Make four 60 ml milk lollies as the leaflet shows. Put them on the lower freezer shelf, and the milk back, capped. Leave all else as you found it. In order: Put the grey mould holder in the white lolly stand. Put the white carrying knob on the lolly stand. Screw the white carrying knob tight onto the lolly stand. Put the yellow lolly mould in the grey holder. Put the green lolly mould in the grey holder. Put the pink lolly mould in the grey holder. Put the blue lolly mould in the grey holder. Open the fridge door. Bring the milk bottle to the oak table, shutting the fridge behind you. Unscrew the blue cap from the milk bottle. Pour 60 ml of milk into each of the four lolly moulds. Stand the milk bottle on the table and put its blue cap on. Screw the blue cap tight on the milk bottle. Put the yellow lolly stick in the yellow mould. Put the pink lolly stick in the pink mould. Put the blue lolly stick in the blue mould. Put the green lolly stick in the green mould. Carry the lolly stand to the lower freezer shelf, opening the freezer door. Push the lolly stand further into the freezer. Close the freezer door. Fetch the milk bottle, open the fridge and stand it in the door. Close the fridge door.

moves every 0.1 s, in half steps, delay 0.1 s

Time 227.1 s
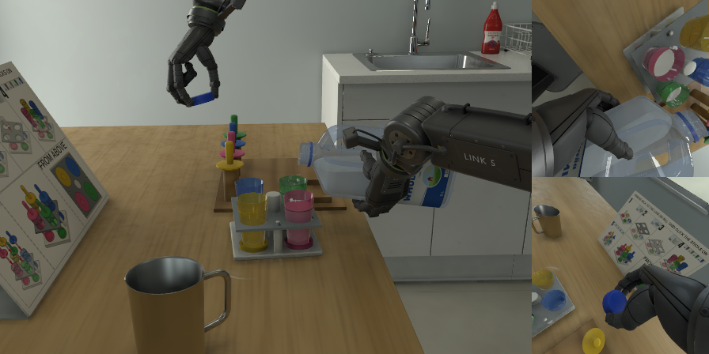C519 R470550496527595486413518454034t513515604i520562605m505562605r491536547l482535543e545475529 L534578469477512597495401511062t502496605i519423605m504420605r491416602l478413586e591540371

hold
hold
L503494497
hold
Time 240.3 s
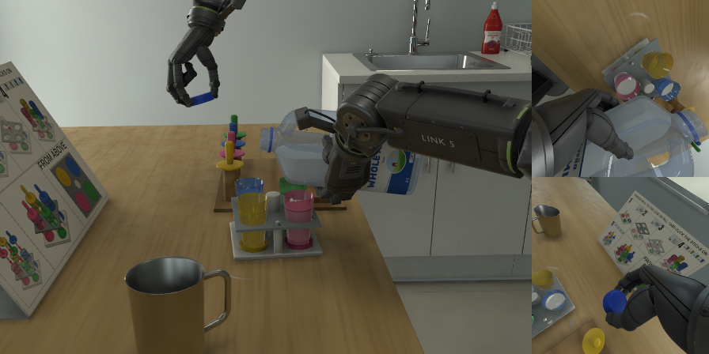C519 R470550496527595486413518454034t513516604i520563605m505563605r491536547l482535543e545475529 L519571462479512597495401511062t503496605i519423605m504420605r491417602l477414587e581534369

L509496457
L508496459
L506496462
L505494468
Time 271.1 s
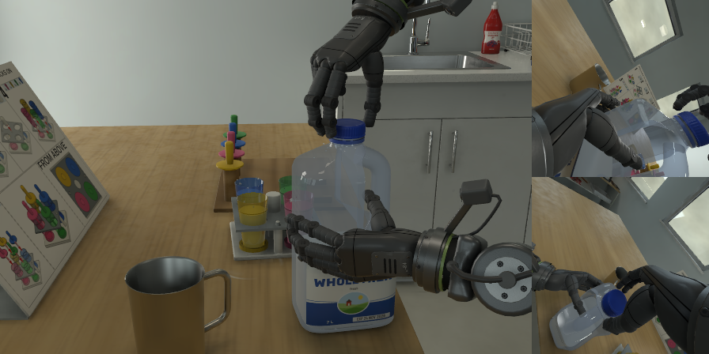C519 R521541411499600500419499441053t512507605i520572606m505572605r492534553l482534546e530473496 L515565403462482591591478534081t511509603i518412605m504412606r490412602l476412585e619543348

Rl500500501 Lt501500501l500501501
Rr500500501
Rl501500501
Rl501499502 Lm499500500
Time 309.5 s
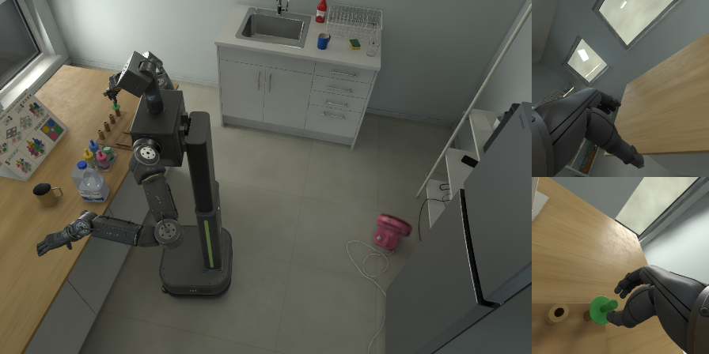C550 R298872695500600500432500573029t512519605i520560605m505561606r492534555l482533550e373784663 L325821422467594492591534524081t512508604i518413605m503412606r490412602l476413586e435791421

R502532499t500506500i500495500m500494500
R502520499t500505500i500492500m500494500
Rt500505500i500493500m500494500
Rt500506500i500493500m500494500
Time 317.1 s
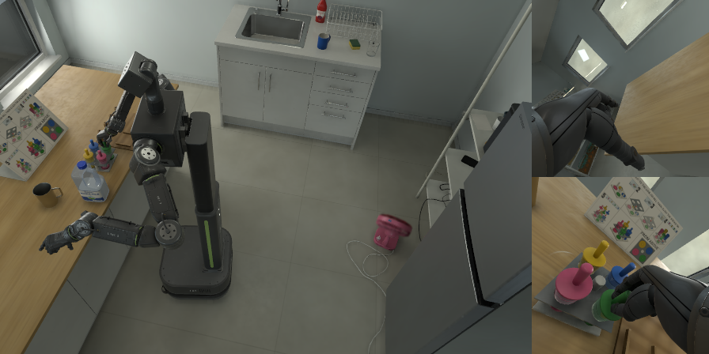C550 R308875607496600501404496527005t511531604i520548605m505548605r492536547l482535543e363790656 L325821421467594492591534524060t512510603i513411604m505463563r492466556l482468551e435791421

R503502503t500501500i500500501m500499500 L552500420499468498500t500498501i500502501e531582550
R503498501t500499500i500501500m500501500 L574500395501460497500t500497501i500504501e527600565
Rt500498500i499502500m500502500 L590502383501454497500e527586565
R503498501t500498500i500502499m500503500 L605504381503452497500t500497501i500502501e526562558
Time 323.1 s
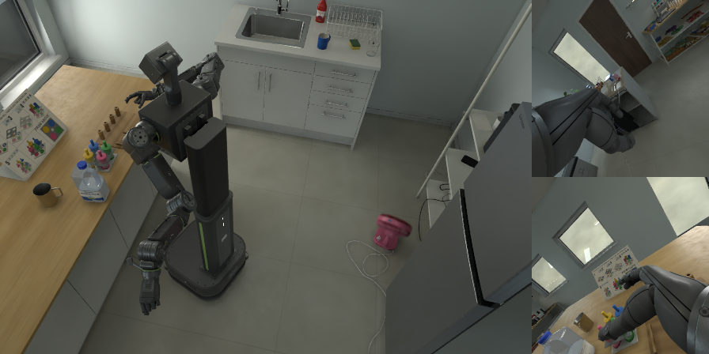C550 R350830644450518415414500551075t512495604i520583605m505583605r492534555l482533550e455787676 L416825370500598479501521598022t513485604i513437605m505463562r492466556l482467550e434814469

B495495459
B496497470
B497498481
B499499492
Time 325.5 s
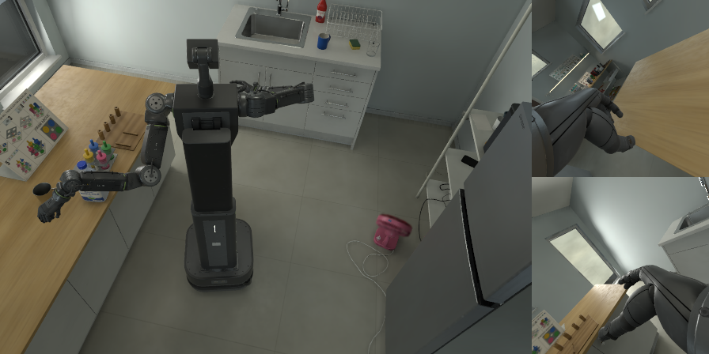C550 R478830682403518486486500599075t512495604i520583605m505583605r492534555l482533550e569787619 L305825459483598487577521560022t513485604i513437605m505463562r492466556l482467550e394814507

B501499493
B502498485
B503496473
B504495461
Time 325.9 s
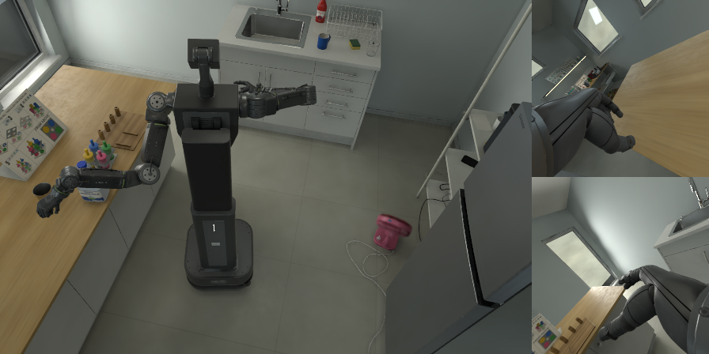C550 R482830682402518489489500599075t512495604i520583605m505583605r492534555l482533550e571787617 L302825464483598487579521558022t513485604i513437605m505463562r492466556l482467550e393814509

B506493451
B507492442
B507491435
B508490430
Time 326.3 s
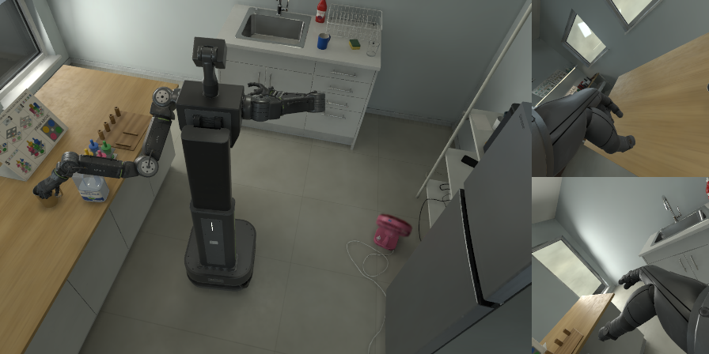C550 R503830679402518503503500600075t512495604i520583605m505583605r492534555l482533550e582787602 L294825489481598490586521546022t513485604i513437605m505463562r492466556l482467550e390814521

B509489426
B509489424
B508489424
B508489425
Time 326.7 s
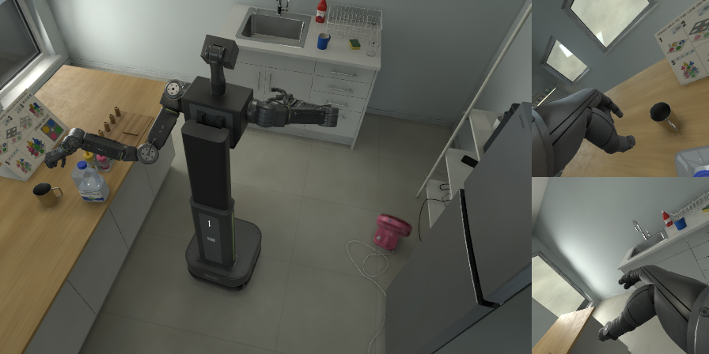C550 R538830668406518528528500596075t512495604i520583605m505583605r492534555l482533550e596787570 L288825537479598495595521523022t513485604i513437605m505463562r492466556l482467550e389814546

B508490428
B507491434
B507492441
B506493450
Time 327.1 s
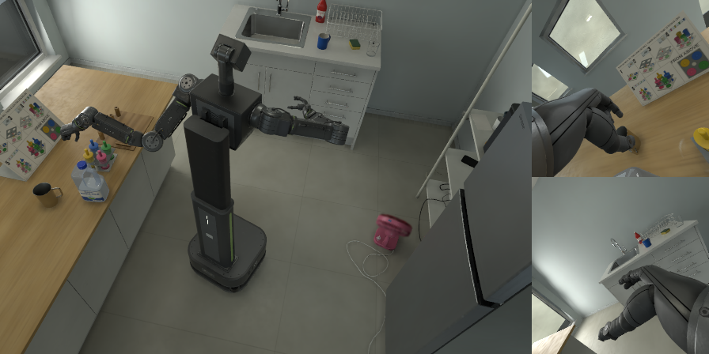C550 R562830653413518545546500589075t512495604i520583605m505583605r492534555l482533550e599787550 L291825572479598499598521504022t513485604i513437605m505463562r492466556l482467550e391814560

B505494459
B503496470
B502498481
L497502499
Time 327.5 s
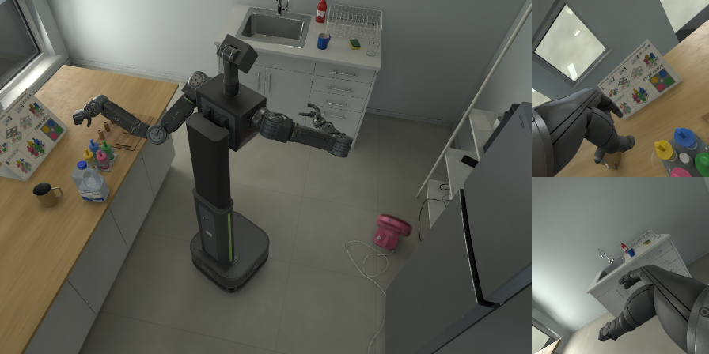C550 R576830641419518556557500582075t512495604i520583605m505583605r492534555l482533550e600787533 L298825596479598502597521492022t513485604i513437605m505463562r492466556l482467550e395814570

hold
hold
hold
hold
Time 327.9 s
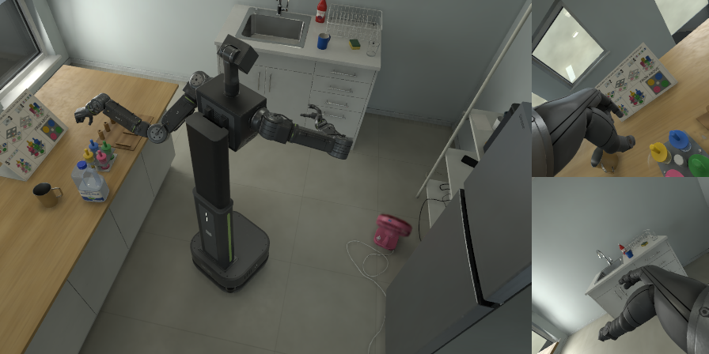C550 R577830640420518557558500581075t512495604i520583605m505583605r492534555l482533550e600787532 L298825598479598502597521490022t513485604i513437605m505463562r492466556l482467550e395814571

hold
L500514500
L499532503t500499500
L499564503502502499500t500500501
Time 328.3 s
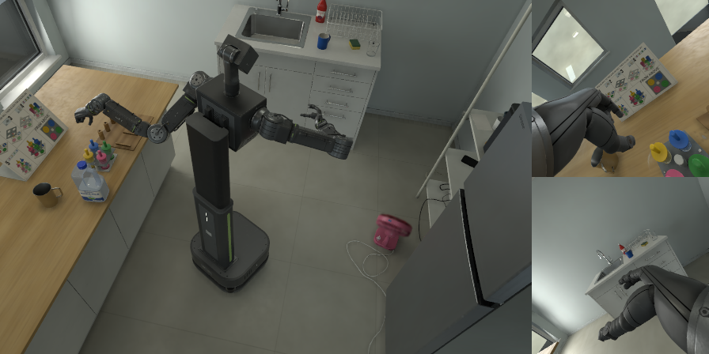C550 R577830640420518557558500581075t512495604i520583605m505583605r492534555l482533550e600787532 L298825598479598502597521490022t513485604i513437605m505463562r492466556l482467550e396814571

L499588503
L500608504503502497500t500495500i500504500m500500499r500500499l500500499
L500616504503502497500t500499499i500499500m501500500l500501500
L500616504504502498500i500500501l500501500
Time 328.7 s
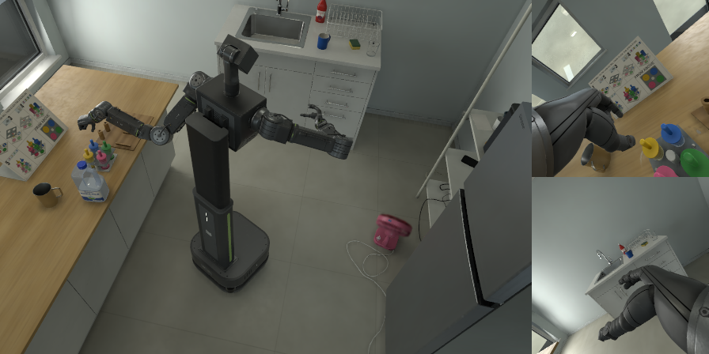C550 R577830640420518557558500581075t512495604i520583605m505583605r492534555l482533550e600787532 L298842599480598504597520490019t513482605i513438605m505464562r492466555l482467550e399820574

L500610504504502498500t500502500i500499500m500500501l500500501
L499588503502502499500r500500501l500499500
L501562502
L501534502
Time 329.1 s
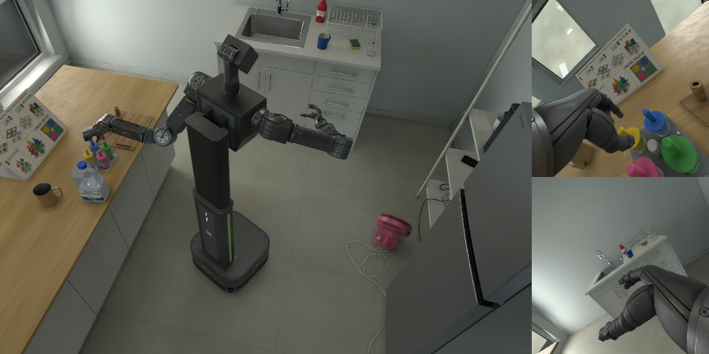C550 R577830640420518557558500581075t512495604i520583605m505583605r492534555l482533550e600787532 L298858599481598506597519489021t513484604i513437605m505464563r492466555l482467550e401824577

L500514500
hold
hold
hold
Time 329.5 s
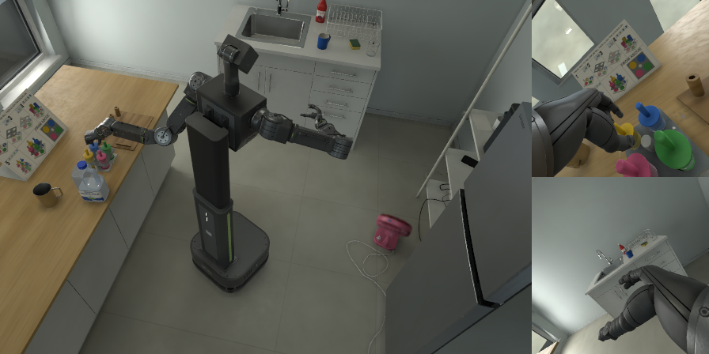C550 R577830640420518557558500581075t512495604i520583605m505583605r492534555l482533550e600787532 L298863599481598506597519488021t513484604i513437605m505464563r492466556l482467550e401824578

L500506500
L500516500
L500530500
L500538500502500499500
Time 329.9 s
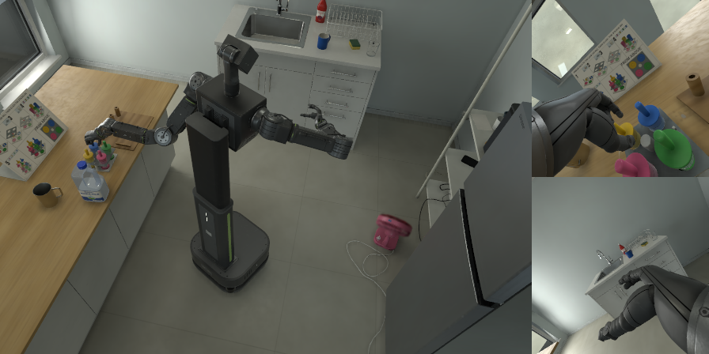C550 R577830640420518557558500581075t512495604i520583605m505583605r492534555l482533550e600787532 L298864599481598505597519488021t513484604i513437605m505464563r492466556l482467550e401825579

L500542500
L500542500
L500540500
L500538500
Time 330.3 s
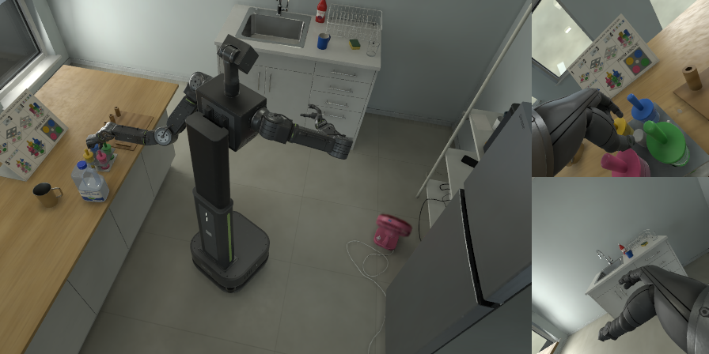C550 R577830640420518557558500581075t512495604i520583605m505583605r492534555l482533550e600787532 L298871599482598506597519488021t513484604i513437605m505464563r492466556l482467550e401826580

L500538500
L500536500
L500534500
L500530500t500497500i500502500
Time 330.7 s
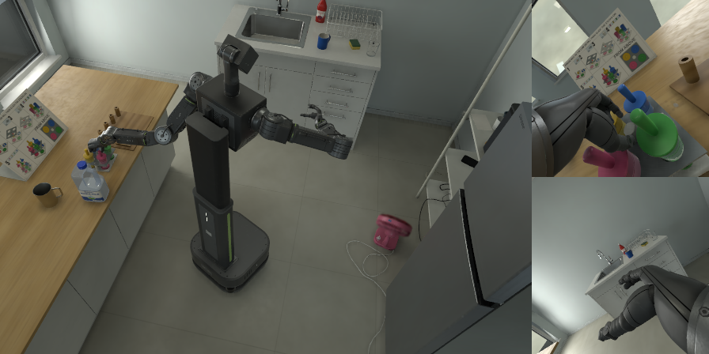C550 R577830640420518557558500581075t512495604i520583605m505583605r492534555l482533550e600787532 L298878599482598506597519488021t513484604i513437605m505464563r492466556l482467550e400826582

L500522500t500495500i500504500
L500514500
Lt500496500i500504500
Lt500496500i500504500
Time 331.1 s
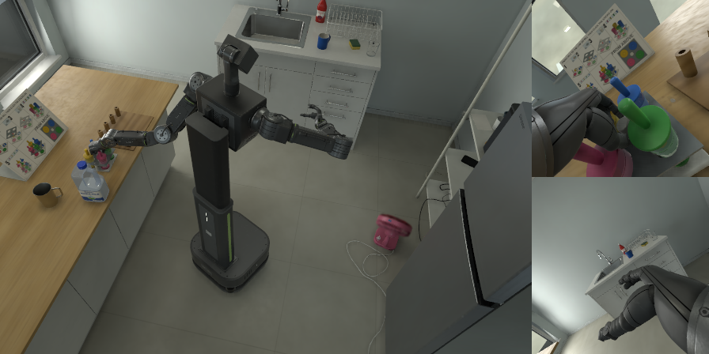C550 R577830640420518557558500581075t512495604i520583605m505583605r492534555l482533550e600787532 L298882599482598506597519488016t513480604i513440605m505464563r492466556l482467550e400826584

Lt500496500i500504500
Lt500501500i500504500
Lt500499500i500501500
Lt500494499i500504499m500500499r500500499
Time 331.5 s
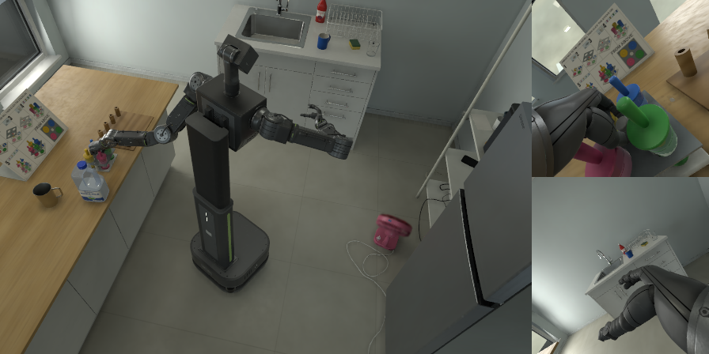C550 R577830640420518557558500581075t512495604i520583605m505583605r492534555l482533550e600787532 L298882600482598506597519488012t513479605i513444605m505464563r492466556l482467550e400826584

Lt501489497i501509497m500500497r500500497l500500498
Lt501487497i501511497l501500498
Lm500500497r500500497l501500498
Lt501488497m500500497l501500498
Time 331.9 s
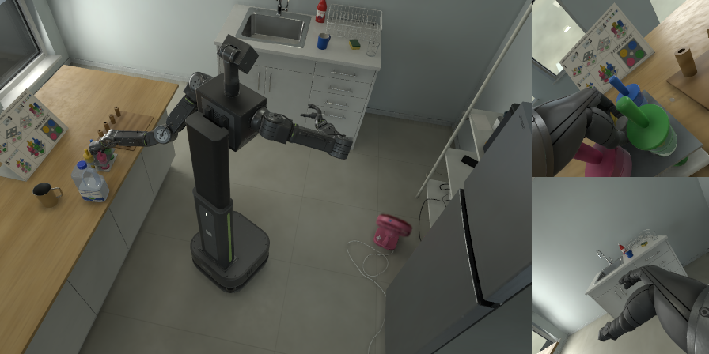C550 R577830640420518557558500581075t512495604i520583605m505583605r492534555l482533550e600787532 L298882599482598506598519489010t513477604i513445605m505463560r492466554l482467549e400826584

Lr500500498
Li502511497m500500497r500500498l500500498
R501498502499502503500 L500498500e501504506
R500496504499502507500 L500496500m500500497r500500498l500500498
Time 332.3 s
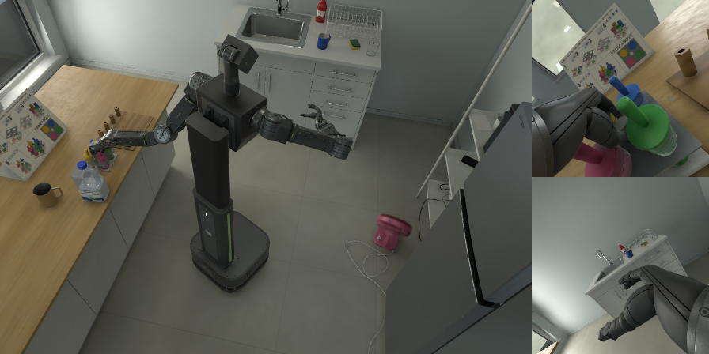C550 R577830640420518557558500581075t512495604i520583605m505583605r492534555l482533550e600787532 L298882600482598506598519488010t512477604i513445605m505463557r492467551l482467546e400826584

R501494506500504515500 L500490500
R502492510501508522500 L500482500
R504490514500512529500 L500468500m500499498r500499498l500499499
R506488517498514536500 L500452500
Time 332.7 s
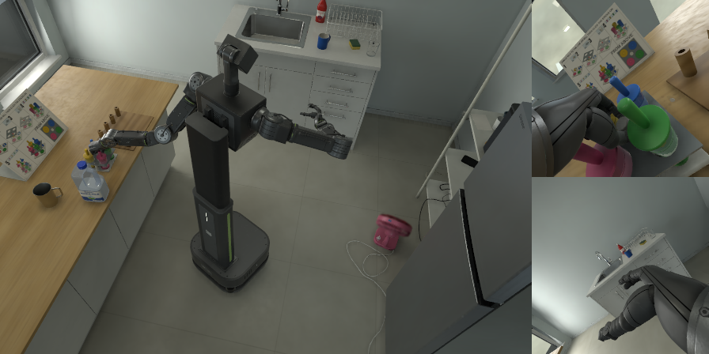C550 R577828641420512559560505580075t512495604i520583605m505583605r492534555l482533550e600788532 L298882600482598506598519489010t512477605i513445605m505463554r492467549l482467545e400827584

R506486519498514540500 L501436497
R504486520499514542500 L502426499
R503484521499514542500 L503422507500502500500r500499499l500499499
R503484521499516542500 L505422515500504500500
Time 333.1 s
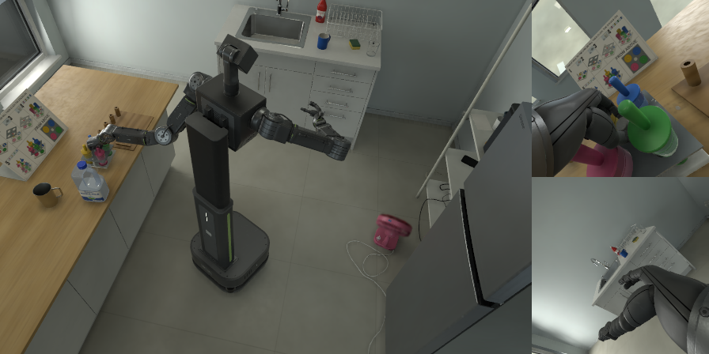C550 R578825645425495566564520575075t512495604i520583605m505583605r492534555l482533550e599791533 L298872600482598506598519489011t512477605i513445605m505462553r492466548l482466544e401826581

R504484520499516542500 L508430538500508500500
R504484520499516542500 L511438563500512500500
R503486521500516544500 L516452596500520500500t502487496i501510497r499499500
R503484521500516544500 L521462620500524500500e487508534
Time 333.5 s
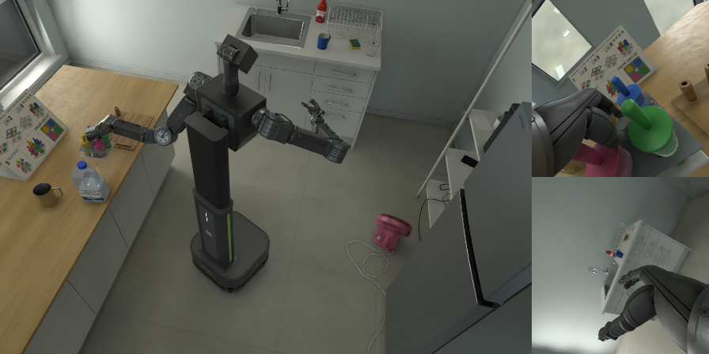C550 R578822649435477572563537568075t512495604i520583605m505583605r492534555l482533550e598795534 L299860605482598507597519485011t512477605i513445605m505462553r492465547l482465543e401825579

R503484521499516542500 L529472638500528500500
R503482523499516542500 L535476647500532500500
R501482522499516542500 L542476648500532500500
R503482521499516542500 L547476645500532500500
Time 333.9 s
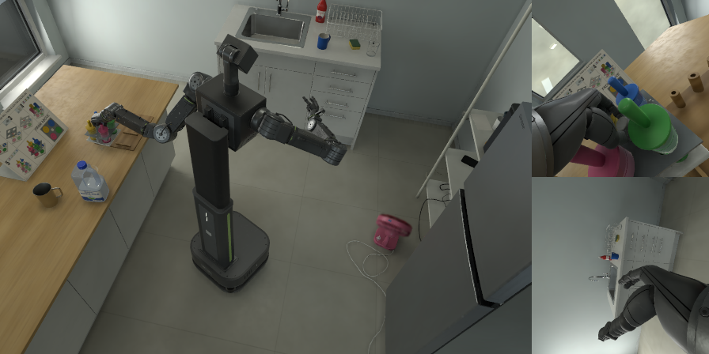C550 R579818653452461579556555562075t512495604i520583605m505583605r492534555l482533550e596800536 L303855632483598509592519467010t513477605i513445605m505462553r491464547l482465543e398827588

R502482519499516542500 L555476642500532500500
R502482519500516544500 L562476639502534499500
R503482521500516544500 L569476636502534499500
R503482521499514542500 L576476632500534500500
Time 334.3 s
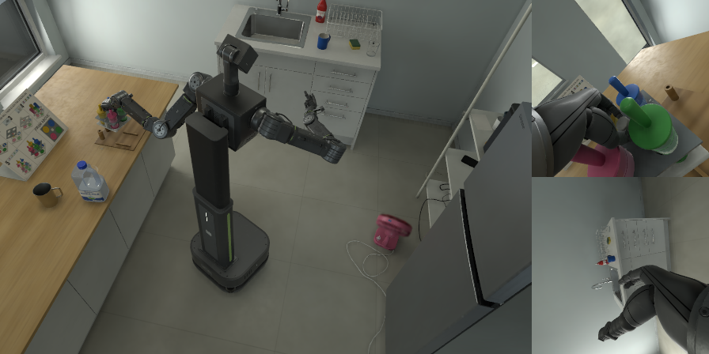C550 R580814657472451583545569556075t512495604i520583605m505583605r492534555l482533550e596800540 L313852658485598512584519449010t513477605i513445605m505462553r491464547l482465543e396828596

R502482519499514542500e507486530 L583476627500532500500
R501482517498514540500e507486530 L588474625500532500500
R502484514498514536500 L595474620501534497500t500488496
R501486513499510531500 L601474615501534497500
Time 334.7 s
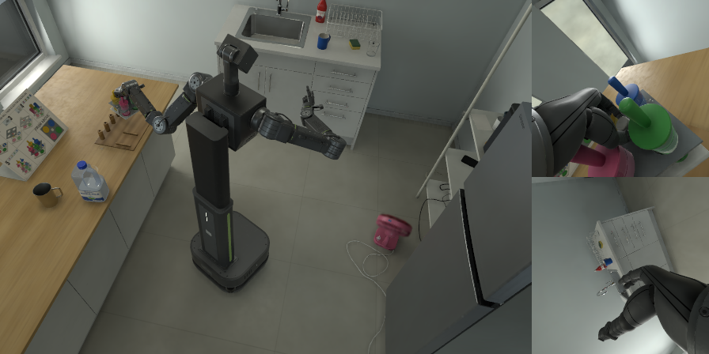C550 R580812661490448585533578553075t512495604i520583605m505583605r492534555l482533550e597799544 L325849678487598513574519435010t513477605i513445605m505462553r491464547l482465543e395828602

R501488508499508522500 L607474608502534499500
R502492504500506515500 L614474603500534500500
R502494499 L620474598500536500500
L624474591500536500500
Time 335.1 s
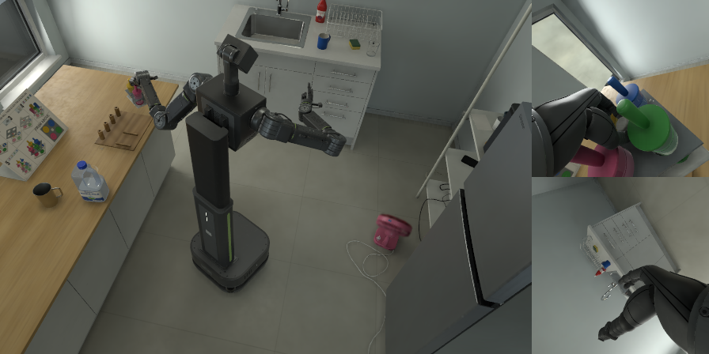C550 R581810664502448585523583550075t512495604i520583605m505583605r492534555l482533550e597798547 L344846699490598515559518422011t513477604i513445605m505462553r491464547l482465543e395829610

L630472585502536499500
L633472578501536497500
L639474572501536497500
L643472565500538500500
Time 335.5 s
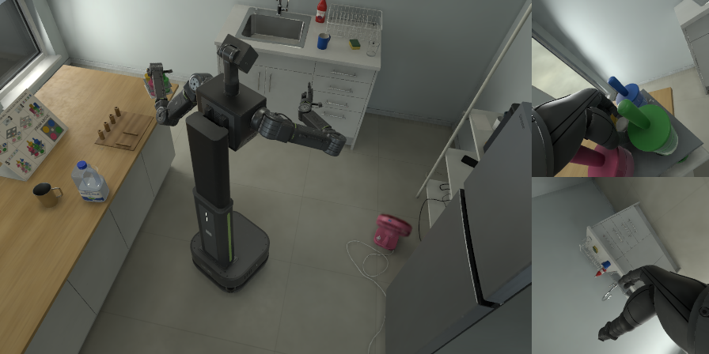C550 R581809664504448585523583550075t512495604i520583605m505583605r492534555l482533550e597798547 L366842715493598517541518411010t513477604i513445605m505462553r491464547l482465543e396829619

L645472556500538500500e490480542
L648472548502538499500e487476541
L651474538501536497500e478466538
L651474529501536497500e481466546
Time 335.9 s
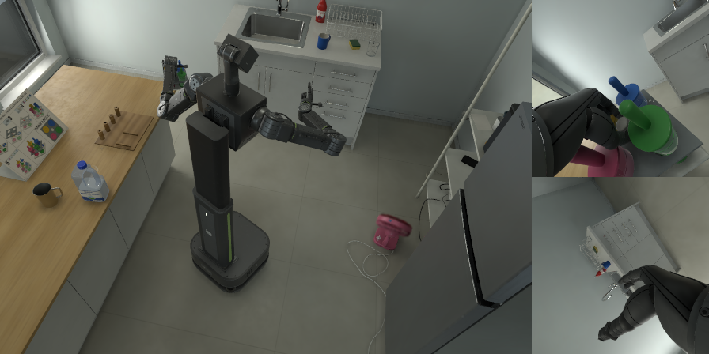C550 R581809664504448585523583550075t512495604i520583605m505583605r492534555l482533550e597798547 L392838727496598517520518404010t513477604i513445605m505462553r491464547l482465543e396827627

L651472520499538498500e489470549
L653472513499538498500e487462554
L656472505499538498500e490460557
L656472496501538497500e500466559
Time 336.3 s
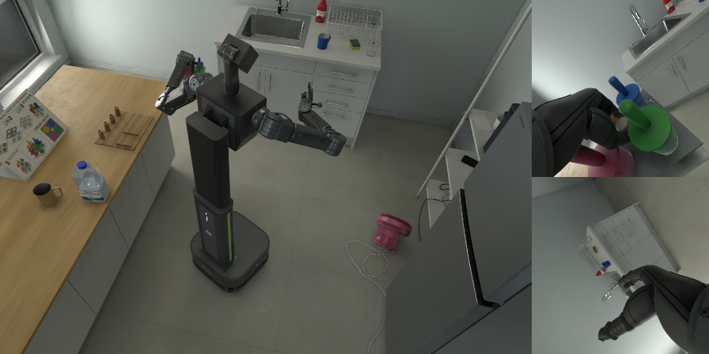C550 R581809664504448585523583550075t512495604i520583605m505583605r492534555l482533550e597798547 L418835732500599517498517402010t513477604i513445605m505462553r491464547l482465543e393821635

L656472485501538497500e510472561
L654470477501540497500e503456566
L653470469499540498500e507450569
L649468462500540500500e516452570
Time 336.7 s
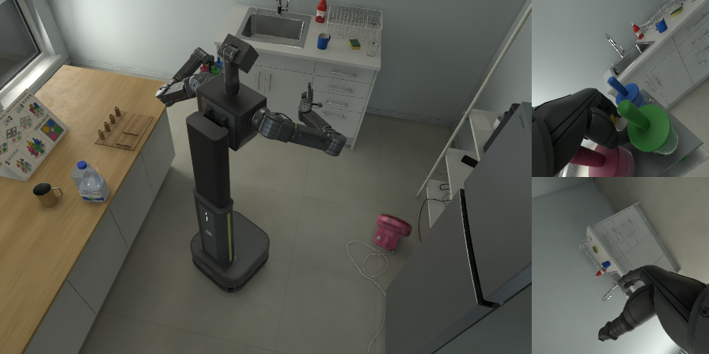C550 R581809664504448585523583550075t512495604i520583605m505583605r492534555l482533550e597798547 L446831731504599517475517405010t513477604i513445605m505462553r491464547l482465543e393815646

L641462453499538498500e527462567
L632452448501536497500e524446568
L617440443501534497500e523440566
L604430443501532497500e520426565
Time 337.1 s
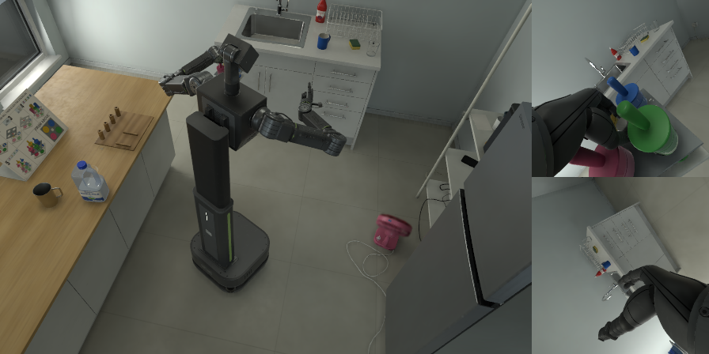C550 R581809664504448585523583550075t512495604i520583605m505583605r492534555l482533550e597798547 L472826724507599515454517413010t513477604i513445605m505462553r491464547l482465543e396807658

L589420440501528497500e522426560
L579412441500526496500e531434554
L574406441500524496500e542454549
L572404441498524496500e552464549
